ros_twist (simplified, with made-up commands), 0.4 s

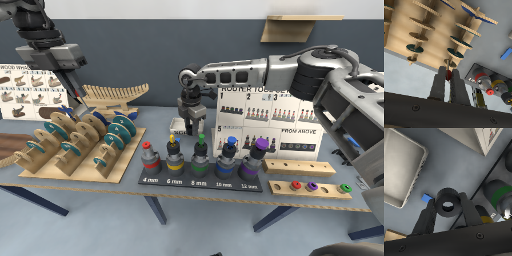R 502 -96 117, 0 0 -100, -91 -41 0, 39. L 547 244 287, 0 0 -100, -8 -100 0, 10. Base. Camera 122 -17 462, 73 -16 -66, -21 -98 0

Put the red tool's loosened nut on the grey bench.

right_twist: {linear: {x: 0.005, y: -0.011, z: -0.197}, angular: {x: 0.00, y: -0.01, z: -0.14}}
right_gripper: {position: 0.000}
left_twist: {linear: {x: 0.000, y: 0.000, z: 0.000}, angular: {x: 0.00, y: 0.00, z: 0.00}}
left_gripper: {position: 0.000}
cmd_vel: {linear: {x: 0.000, y: 0.000}, angular: {z: 0.000}}
